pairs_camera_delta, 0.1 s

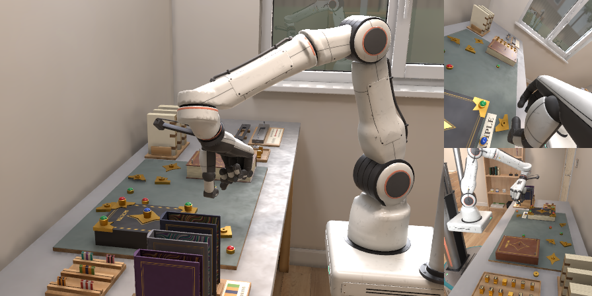R -4 115 1293, 1 94 33, 47 -29 83, 13, tips 24 42 155, 25 91 157, 9 62 105, -14 57 94, -31 56 84. Base. Camera 1423, 1 -95 -30

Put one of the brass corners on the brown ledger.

position x=+0 y=+20 z=+6 grip=-1 thumb thumb_x=+1 thumb_y=+1 thumb_z=+0 index index_x=+0 index_y=+0 index_z=+0 middle middle_x=+0 middle_y=+0 middle_z=+0 ring ring_x=+0 ring_y=+0 ring_z=+0 little little_x=+1 little_y=+0 little_z=+0 | base forward=+0 left=+0 turn_left=+0.0
